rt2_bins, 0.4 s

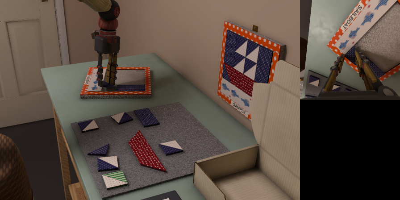R 529 360 60, -11 -5 -99, 88 45 -12, 39. Base. Camera 271 -937 653, 29 84 -46, 95 -32 0

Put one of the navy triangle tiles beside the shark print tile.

0 128 126 119 131 125 128 186 128 128 128
